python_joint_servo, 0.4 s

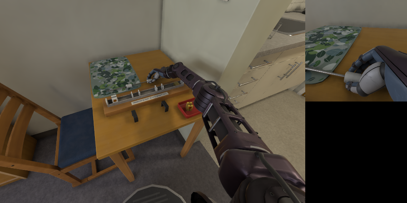R joints 73 28 -72 33 124 -44 -12, 705 -155 765, 3 69 -73, 99 6 9, 16, tips 12 23 104, 20 51 106, 5 52 105, -8 34 53, -18 33 48. Torso joints 488. Base. Head -15 47. Camera 128 -22 1209, 66 -17 -73, -26 -97 0
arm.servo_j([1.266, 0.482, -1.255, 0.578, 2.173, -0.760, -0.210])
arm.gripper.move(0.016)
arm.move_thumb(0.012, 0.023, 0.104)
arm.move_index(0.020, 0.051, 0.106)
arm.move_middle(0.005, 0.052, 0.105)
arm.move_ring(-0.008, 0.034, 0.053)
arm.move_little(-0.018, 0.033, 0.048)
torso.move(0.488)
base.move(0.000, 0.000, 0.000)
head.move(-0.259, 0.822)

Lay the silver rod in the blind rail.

arm.servo_j([1.275, 0.468, -1.250, 0.543, 2.179, -0.791, -0.224])
arm.gripper.move(0.001)
arm.move_thumb(0.014, 0.037, 0.100)
arm.move_index(0.019, 0.043, 0.103)
arm.move_middle(0.005, 0.047, 0.103)
arm.move_ring(-0.008, 0.034, 0.050)
arm.move_little(-0.017, 0.034, 0.044)
